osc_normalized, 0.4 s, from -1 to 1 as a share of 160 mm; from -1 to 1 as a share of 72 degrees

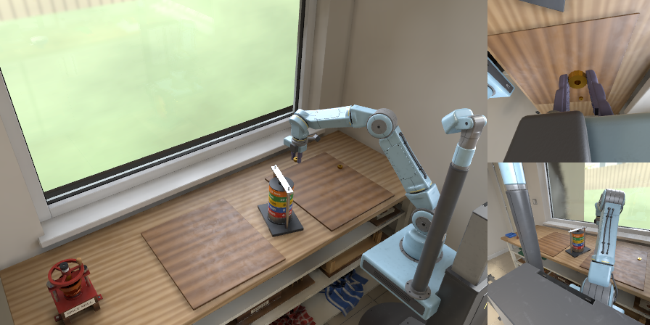R 599 205 206, 0 0 -100, 99 10 0, 24. Base. Camera -533 1281 1241, 68 -47 -56, -57 -82 -1

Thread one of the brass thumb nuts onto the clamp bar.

[-0.069, 0.510, 0.283, -0.003, -0.005, -0.026, 1.00, 0.000, 0.000, 0.000]
